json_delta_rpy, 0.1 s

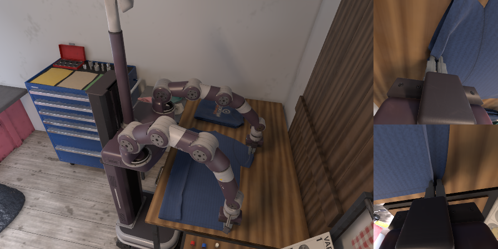R 504 -257 815, 0 0 -100, 100 5 0, 7. L 594 258 815, 0 0 -100, -100 -5 0, 8. Base. Camera 423 -836 1865, -17 75 -64, 97 24 3

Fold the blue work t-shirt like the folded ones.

{"right": {"position": {"x": -1.4, "y": -0.1, "z": 0.2}}, "left": {"position": {"x": -1.8, "y": 0.2, "z": 0.0}, "rotation": {"roll": 0.1, "pitch": -0.4, "yaw": 0.0}, "grip": 0.03}}
